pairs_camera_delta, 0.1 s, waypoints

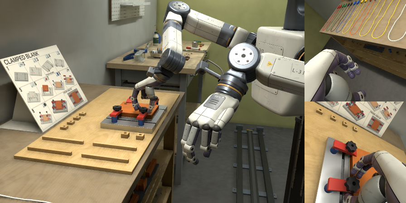R -33 26 1327, -5 95 31, -81 -22 54, 40, tips 15 19 124, 24 74 125, 6 74 125, -10 41 64, -21 39 58. L 103 115 769, -7 96 28, 73 -14 67, 32, tips 15 -23 124, 23 -70 126, 6 -70 125, -10 -40 66, -22 -39 59. Base. Camera 494, 3 -96 -29

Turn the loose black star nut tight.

R: position x=+0 y=-1 z=+1 rotation rx=+1.1 ry=-53.2 rz=-15.9 grip=+1 thumb thumb_x=-1 thumb_y=+1 thumb_z=+0 index index_x=-1 index_y=+1 index_z=+0 middle middle_x=+0 middle_y=+1 middle_z=+0 ring ring_x=+0 ring_y=+0 ring_z=+2 little little_x=+0 little_y=+0 little_z=+2 | L: position x=-1 y=+1 z=+0 rotation rx=-0.2 ry=+0.2 rz=-0.3 grip=-1 thumb thumb_x=+0 thumb_y=+0 thumb_z=+0 index index_x=+0 index_y=+0 index_z=-1 middle middle_x=+0 middle_y=+0 middle_z=+0 ring ring_x=+0 ring_y=+0 ring_z=+0 little little_x=+0 little_y=+0 little_z=-1 | base forward=+0 left=+0 turn_left=+0.0
